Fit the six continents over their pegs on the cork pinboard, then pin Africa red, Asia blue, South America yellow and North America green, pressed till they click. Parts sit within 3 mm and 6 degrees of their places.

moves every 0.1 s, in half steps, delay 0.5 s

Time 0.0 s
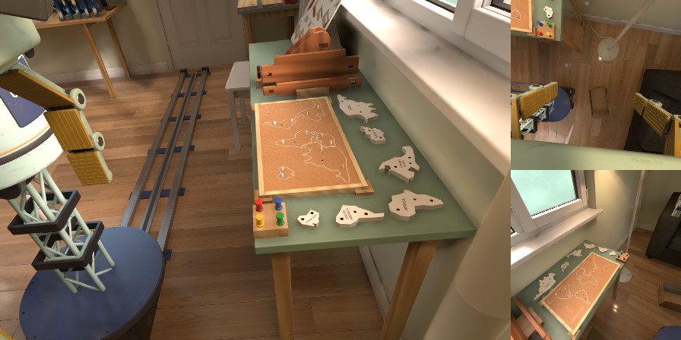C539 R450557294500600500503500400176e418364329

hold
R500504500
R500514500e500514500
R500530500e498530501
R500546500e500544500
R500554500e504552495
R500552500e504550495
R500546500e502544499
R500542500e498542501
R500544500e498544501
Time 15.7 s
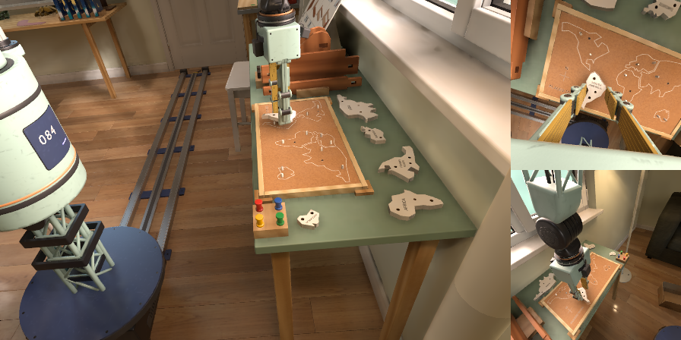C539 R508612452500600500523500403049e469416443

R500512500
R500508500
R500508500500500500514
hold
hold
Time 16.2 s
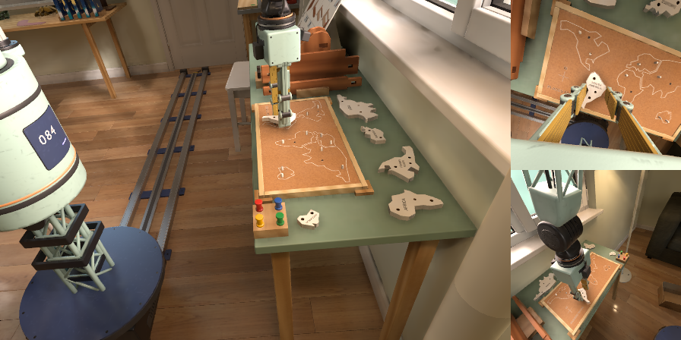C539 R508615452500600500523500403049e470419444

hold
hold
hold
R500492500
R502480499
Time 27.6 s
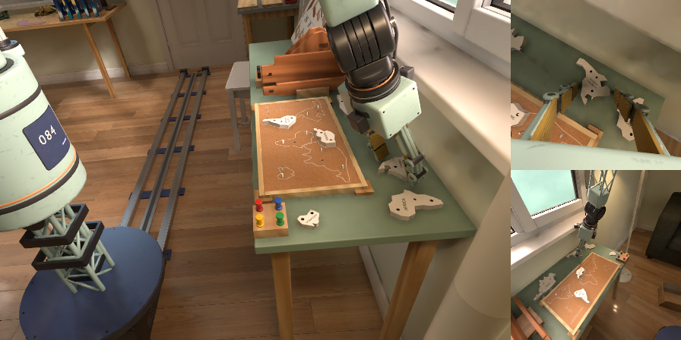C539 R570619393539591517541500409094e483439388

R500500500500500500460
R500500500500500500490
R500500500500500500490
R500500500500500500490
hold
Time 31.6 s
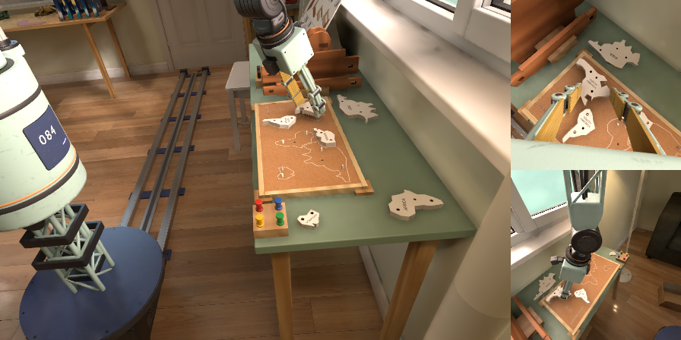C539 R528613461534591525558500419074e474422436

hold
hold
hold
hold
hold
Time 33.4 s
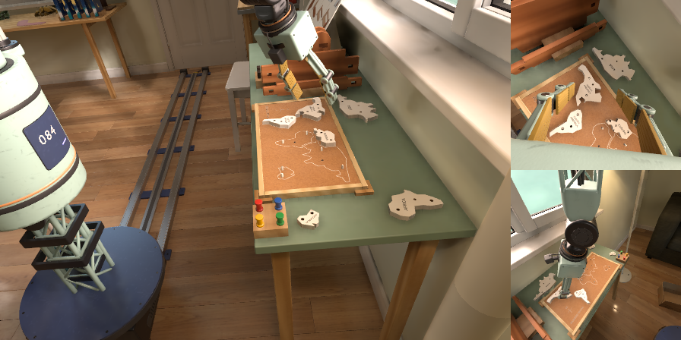C539 R534605462537590522580482443120e469415437

R544498506466438489500
R541496505469444490500
R540496503472448490500
R540498503473450492500
R542498502474448494500
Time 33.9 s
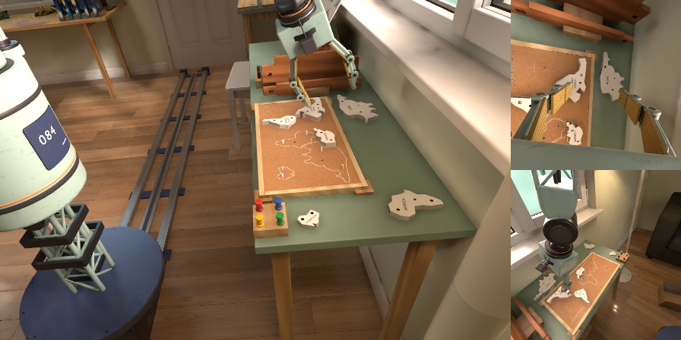C539 R545605463537592516592461509120e471418441

R541500505472448495500
R545502503472448495500
R545508503473448497500
R545512503474444498500
R546518505472440499500
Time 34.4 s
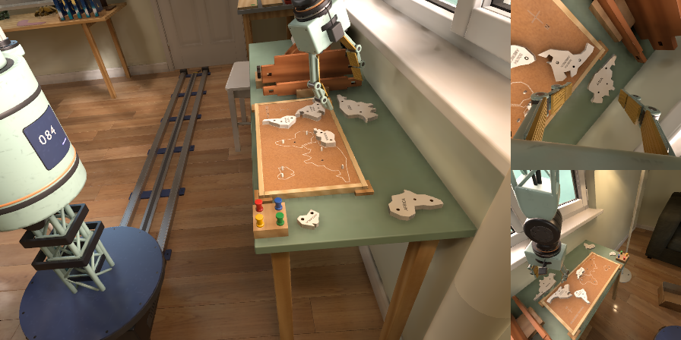C539 R555605465537592510567466566120e472422444

R543520504470438500500
R536520503473440501500
R524516503479456500500
R513506500488474500500
R504504500495488498500
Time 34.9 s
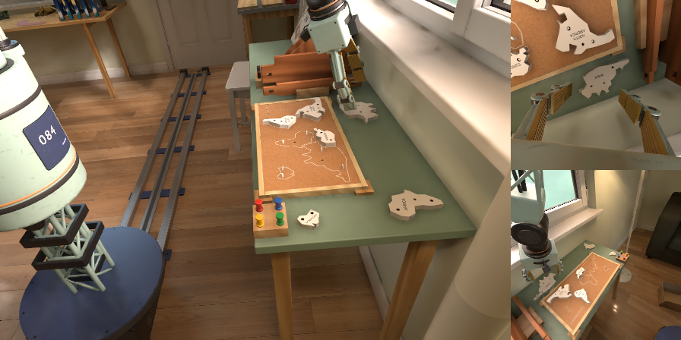C539 R564608466536593505532482593120e475428447

hold
hold
R500498500500500500500
hold
hold
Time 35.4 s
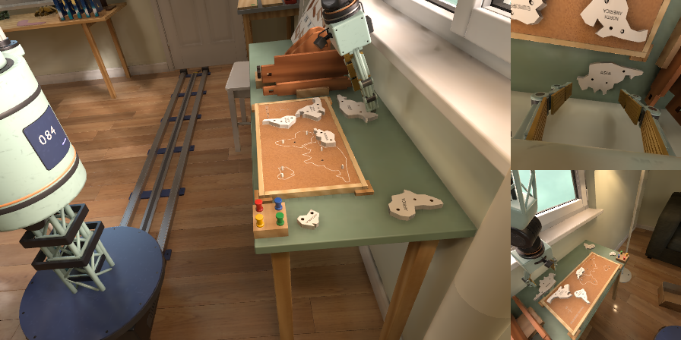C539 R570612467534594502494500600120e478434449

R504510500
R507522501
R510530501
R512530500
R509526500
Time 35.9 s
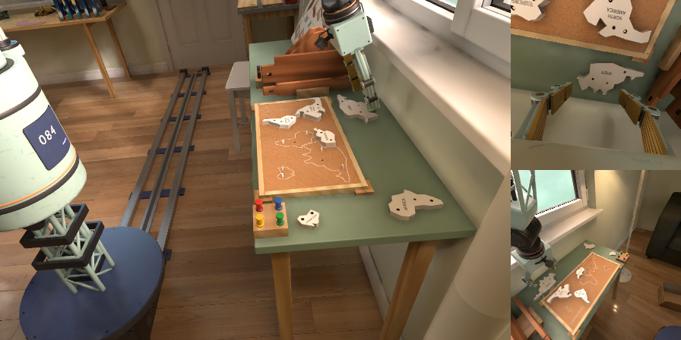C539 R570612467534594502494500600120e478434449

R507522501
R505510502
R504504500
R502504499
hold
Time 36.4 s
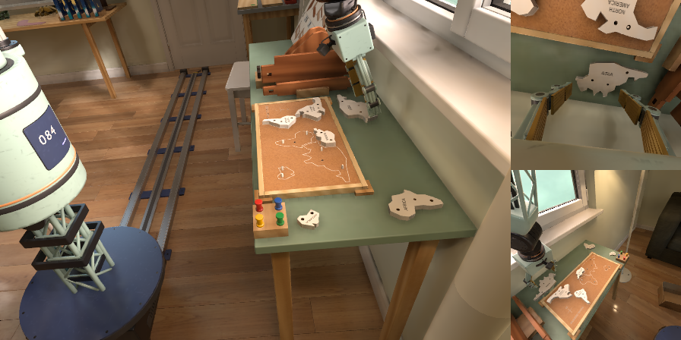C539 R572618467534594502494500600120e481440449

R500500500500500500460
R500500500500500500460
R500500500500500500460
R500500500500500500460
R500500500500500500460
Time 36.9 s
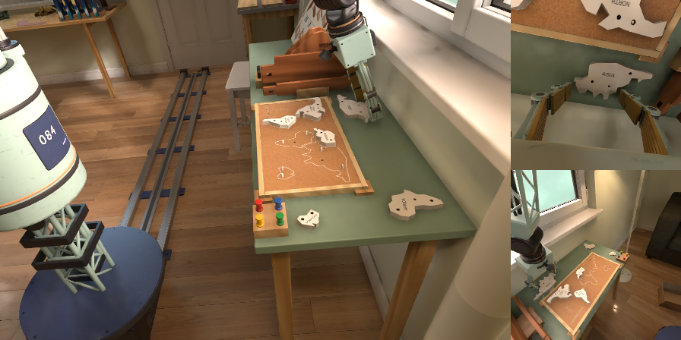C539 R573620467534594502494500600120e482442449

R500500500500500500490
R500500500500500500490
R500500500500500500490
hold
hold
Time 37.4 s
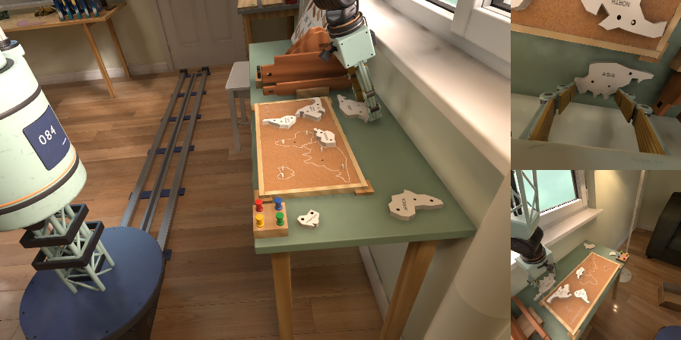C539 R573620467534594502494500600100e482441449

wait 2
R500492500
R497480499500502500500
R492464493500514500500
R486454487500524500500
R479456482498532501500
R477470478498538501500
R477480478498542501500
R475484475498546501500
R469488469496554502500
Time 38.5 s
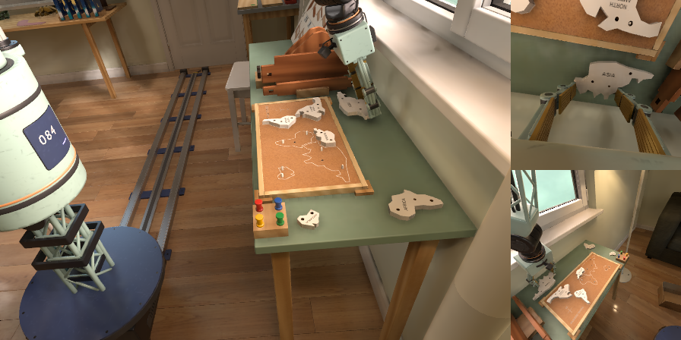C539 R572615466535594501500499600100e479436449

R465494465496564502500
R461502462496572502500
R457502460496576502500
R458500457497578504500
R457500455499578503500
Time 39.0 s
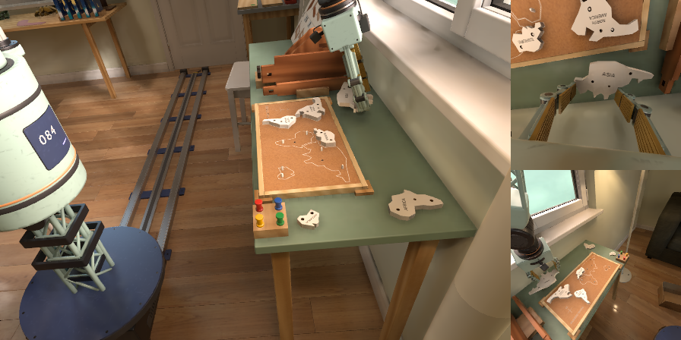C539 R566608460533594489535498593100e475430452

R457500455499578503500
R459502454497578504500
R459502454497578504500
R459502454499576503500
R458502452499576503500
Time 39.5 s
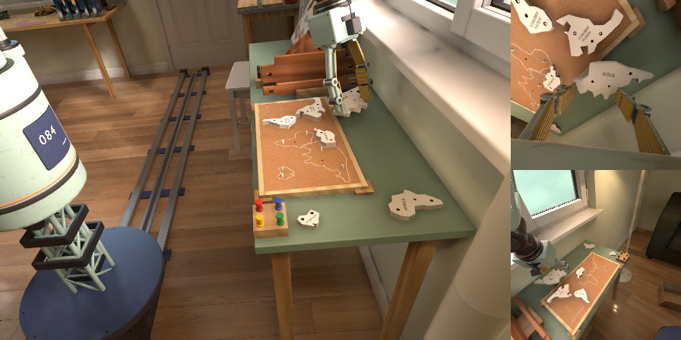C539 R556608450519594472585499552100e475431454

R459502450501576502500
R459502450502578504500
R459500450502578504500
R459502450502578504500
R459504450501578502500
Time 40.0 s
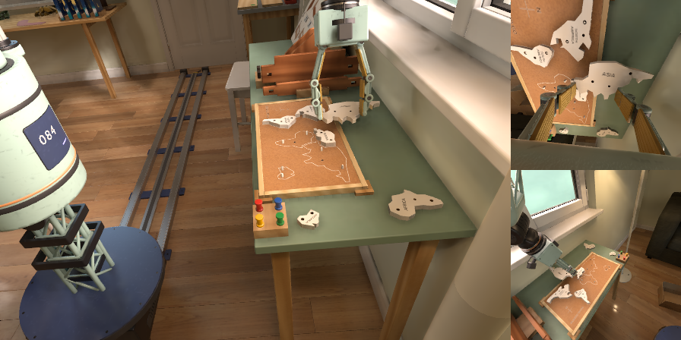C539 R545608438496594466599499486100e479435448

R459508450501576502500
R461512453501574502500
R467516461503568501500
R476514470503558501500
R485510481503540501500
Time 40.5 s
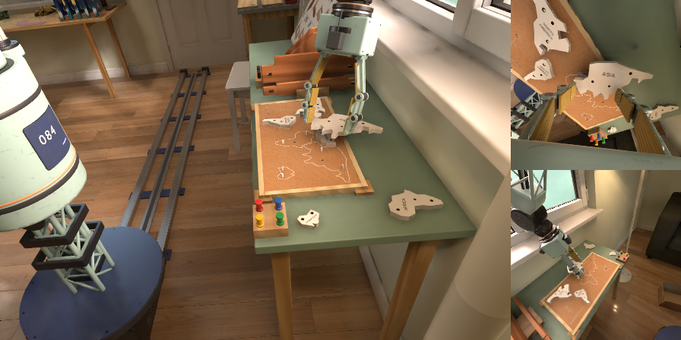C539 R534608425475594477566499425100e483436432

R492506490501526502500
R498502496
R501500497500504500500
R499500498500500500500
hold
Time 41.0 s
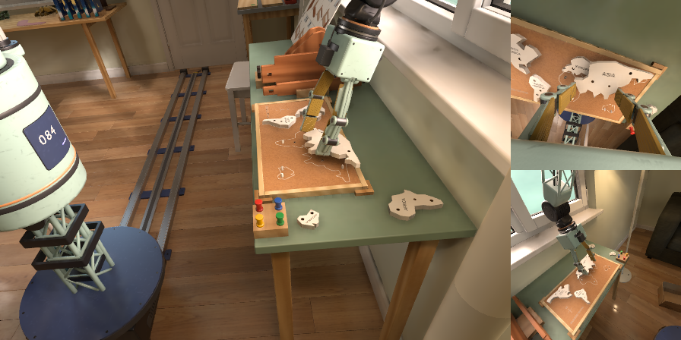C539 R526611414467594495513500401100e484437416

R500500500
hold
R500502500
R500506500
R500510500
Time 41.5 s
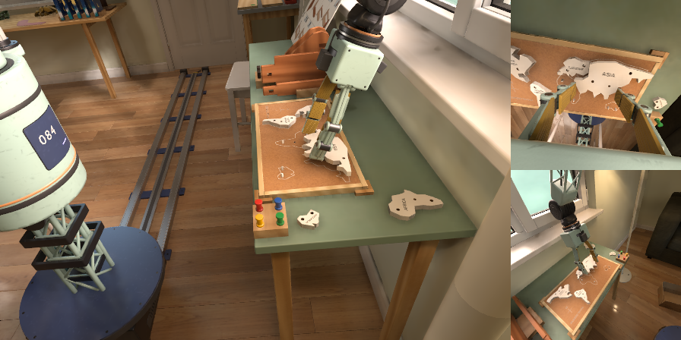C539 R526612414466594499504500400100e484437414

R500512500
R500512500
R500512500
R500510500
R500508500
R500506500500500500514
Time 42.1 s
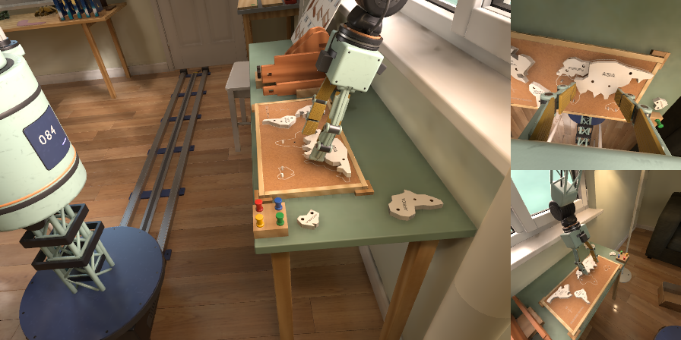C539 R526613414466594499505500400100e485439414

hold
hold
hold
hold
hold
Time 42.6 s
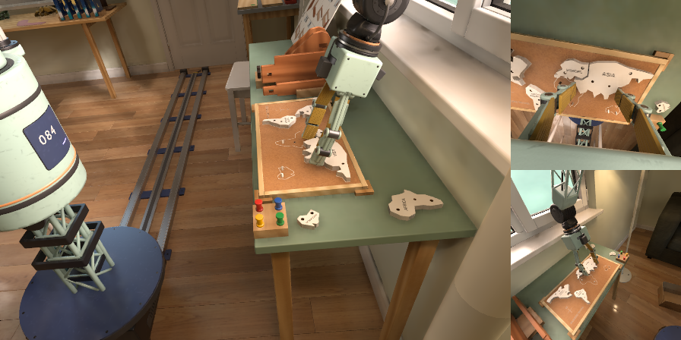C539 R526616414466594498504500400100e486441414

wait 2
R500490500
R499480498
R498466488501498497500
R496462472502494495460
R492468443501486490460
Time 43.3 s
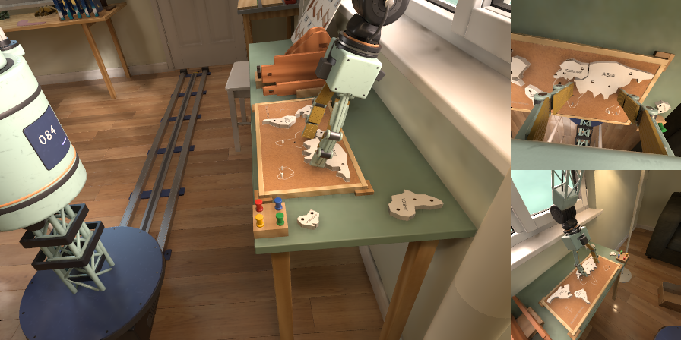C539 R526616414466594498504500400114e486441414

R486480416501478486460
R483492398502474483460
R483496391502472483461
R481500387502470483500
R481502387504470482500
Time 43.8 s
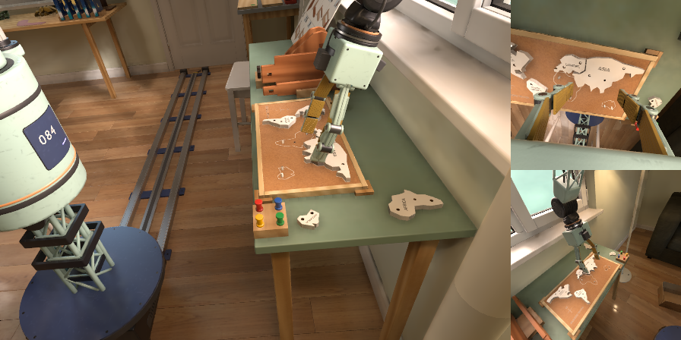C539 R525609408470595498510500400110e482432411

R482508391506472481500
R485514401504472482500
R486512421503476485500
R489510442504480486500
R494508464502486492500
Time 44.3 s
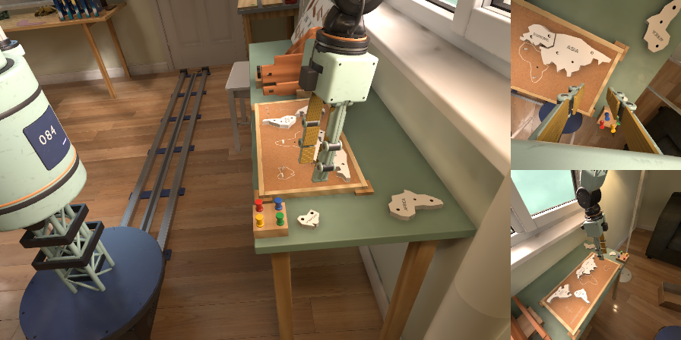C539 R520608377488599497537501407058e474422392

R498506483502490495500
hold
hold
R500500500
hold
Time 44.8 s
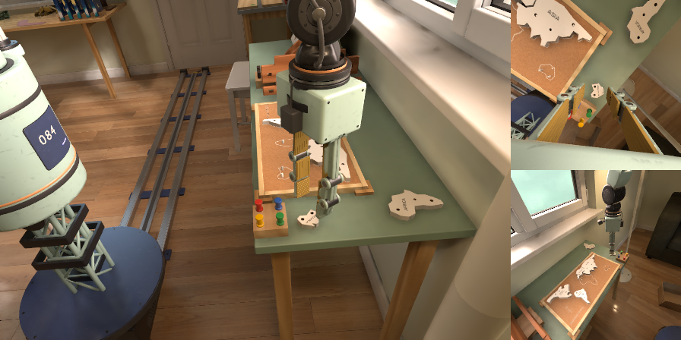C539 R518611361499600500554501416058e469420375

hold
hold
R500510500
R500522500
R498532501
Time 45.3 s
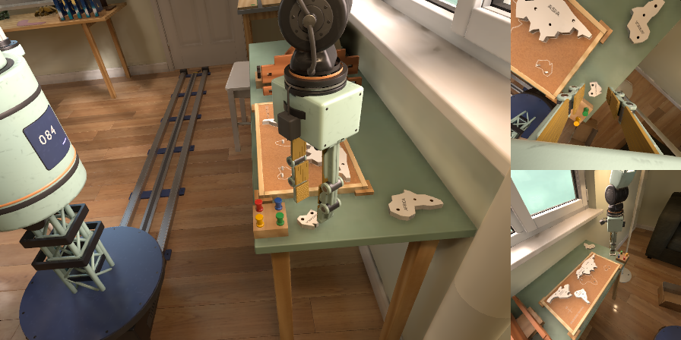C539 R517611360500600500554500416058e469420374

R498532501
R500528500
R500522500
R500512500
R500506500
hold
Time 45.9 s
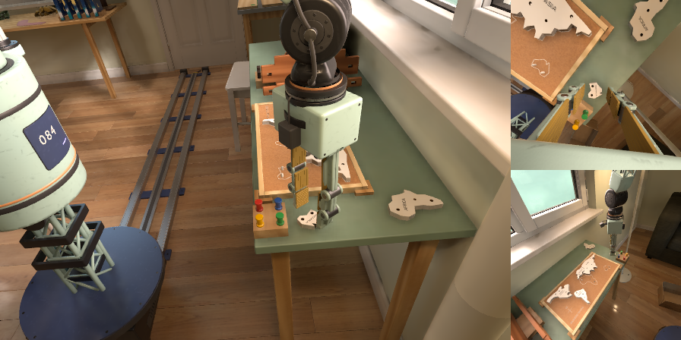C539 R517617360500600500554500416058e472424374

hold
R500500500500500500460
R500500500500500500460
R500500500500500500460
R500500500500500500460
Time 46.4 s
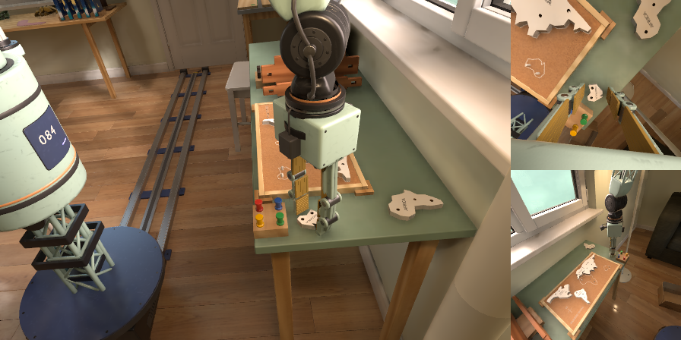C539 R517620360500600500554500416058e473427373

R500500500500500500460
hold
hold
hold
hold
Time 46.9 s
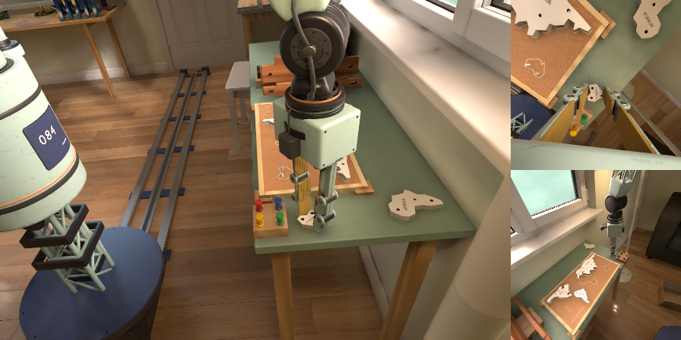C539 R517620360500600500554500416039e473427373

hold
R499490503
R499478507500496500500
R492458527500484500500
R486448553500470500500
R478450585498452501500
R473464608499438503500
R470486617500432504500
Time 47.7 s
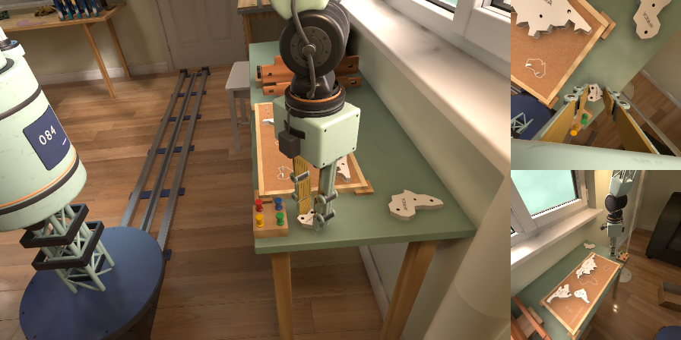C539 R517618361500600500555500417039e472425374

R471506609502434504500
R477518588504440503500
R483518564504450503500
R490514535504466503500
R497510515503480501500
